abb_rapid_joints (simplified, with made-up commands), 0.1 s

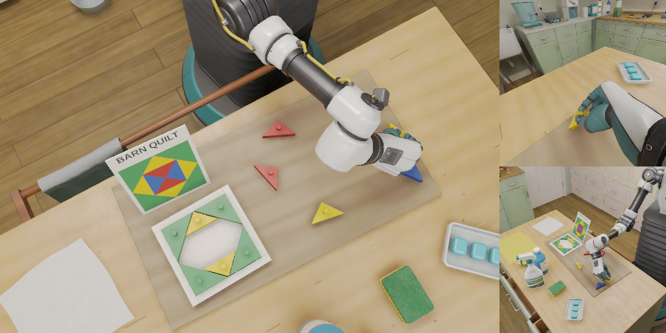R joints 31 7 73 50 -77 -7, 573 -122 931, -20 60 -78, 95 32 0, 0, tips 15 36 124, 16 57 126, 7 44 67, -10 40 59, -21 40 54. Torso joints 448. Base. Camera 585 -558 1850, -19 17 -97, 68 74 0
MoveAbsJ [31.0,6.9,72.7,50.3,-76.9,-6.8], v10, fine, tool0;
g_MoveTo 0.0;
Set_thumb [14.9,36.0,124.4];
Set_index [16.0,57.1,125.6];
Set_middle [6.7,44.1,67.2];
Set_ring [-9.6,40.2,59.2];
Set_little [-21.0,39.6,53.6];
Set_torso [447.6];
Set_base [0.0,0.0,0.0];

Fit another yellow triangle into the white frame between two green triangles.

MoveAbsJ [29.2,8.2,80.0,49.5,-78.5,-0.3], v300, fine, tool0;
Set_thumb [15.9,45.6,121.6];
Set_index [17.0,47.6,122.7];
Set_middle [6.7,44.1,64.2];
Set_ring [-9.5,41.2,57.2];
Set_little [-21.0,40.6,51.6];
